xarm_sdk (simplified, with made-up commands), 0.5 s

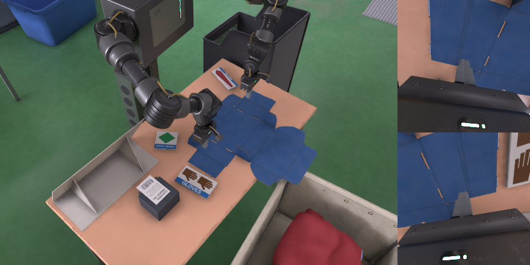R 448 -197 52, 1 0 -100, -2 -100 0, 0. L 455 176 52, 1 0 -100, -1 -100 0, 0. Base. Camera 935 -927 1252, -36 51 -78, 82 57 -1
right.set_servo_cartesian([447.9, -196.7, 52.0, -179.9, -0.3, -0.9])
right.set_gripper_position(0)
left.set_servo_cartesian([455.3, 175.9, 52.2, 179.9, -0.4, -0.8])
left.set_gripper_position(0)
base.move(0.0, 0.0, 0.0)

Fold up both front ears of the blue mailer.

right.set_servo_cartesian([390.0, -226.6, 38.7, -180.0, 0.0, -0.9])
right.set_gripper_position(1)
left.set_servo_cartesian([398.9, 207.5, 38.9, 179.9, -0.1, -0.8])
